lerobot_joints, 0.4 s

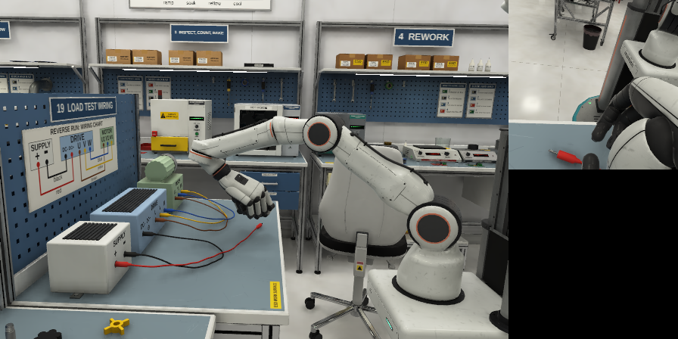R joints 27 49 59 -76 142 129, 512 -365 52, -16 -34 -93, -92 40 1, 8, tips 24 46 154, 25 88 157, 9 62 105, -14 57 94, -31 56 85. Torso joints 444. Base. Camera 492 923 467, 2 -98 -19, -100 -2 2
{"j1.pos": 26.6, "j2.pos": 49.2, "j3.pos": 59.0, "j4.pos": -76.0, "j5.pos": 141.5, "j6.pos": 128.8, "grip.pos": 6, "thumb_x.pos": 24.2, "thumb_y.pos": 45.6, "thumb_z.pos": 154.4, "index_x.pos": 24.8, "index_y.pos": 88.4, "index_z.pos": 156.5, "middle_x.pos": 9.1, "middle_y.pos": 62.0, "middle_z.pos": 104.9, "ring_x.pos": -13.9, "ring_y.pos": 57.4, "ring_z.pos": 93.7, "little_x.pos": -30.7, "little_y.pos": 55.9, "little_z.pos": 84.6, "t1.pos": 443.8, "forward.pos": 0.0, "left.pos": 0.0, "turn_left.pos": 0.0}

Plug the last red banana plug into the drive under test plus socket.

{"j1.pos": 26.6, "j2.pos": 49.6, "j3.pos": 60.1, "j4.pos": -73.1, "j5.pos": 137.9, "j6.pos": 132.1, "grip.pos": 6, "thumb_x.pos": 24.3, "thumb_y.pos": 46.0, "thumb_z.pos": 154.7, "index_x.pos": 24.7, "index_y.pos": 87.8, "index_z.pos": 156.3, "middle_x.pos": 9.0, "middle_y.pos": 62.2, "middle_z.pos": 105.3, "ring_x.pos": -14.0, "ring_y.pos": 57.4, "ring_z.pos": 93.5, "little_x.pos": -29.8, "little_y.pos": 56.0, "little_z.pos": 83.9, "t1.pos": 443.9, "forward.pos": -0.1, "left.pos": 0.0, "turn_left.pos": 0.0}
